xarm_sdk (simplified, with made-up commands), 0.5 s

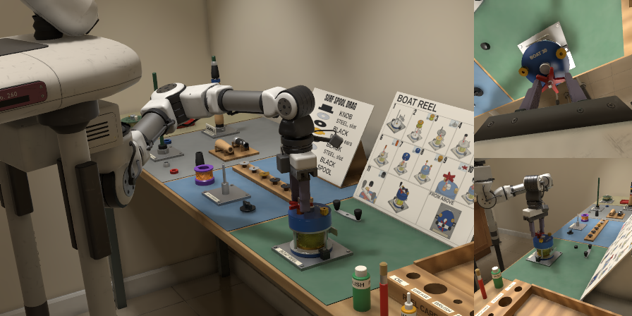R 615 -174 132, 0 0 -100, -44 -90 0, 47. Camera -443 -1269 744, 60 74 -31, 76 -65 -8
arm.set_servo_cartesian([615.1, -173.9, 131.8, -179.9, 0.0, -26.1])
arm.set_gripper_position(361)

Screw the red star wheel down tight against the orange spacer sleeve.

arm.set_servo_cartesian([612.1, -169.2, 131.7, -180.5, -0.1, -84.7])
arm.set_gripper_position(287)
